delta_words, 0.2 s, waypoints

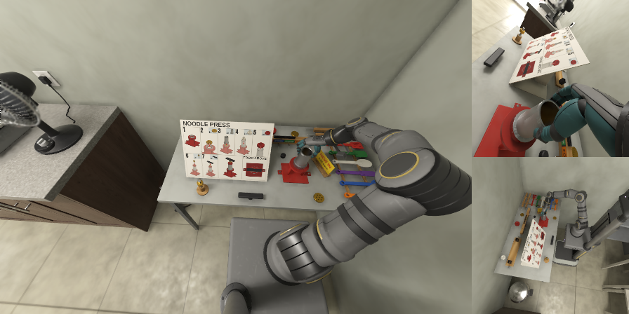R 311 557 425, 0 100 0, -86 0 51, 44, tips 12 10 105, 18 67 105, 4 67 105. Base. Head 3 54. Camera 737, 0 81 59, 100 0 0

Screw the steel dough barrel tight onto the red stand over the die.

R up 1 away 1 cw 70 close 14t502522496i499486497m500492498 B500500500 E499500
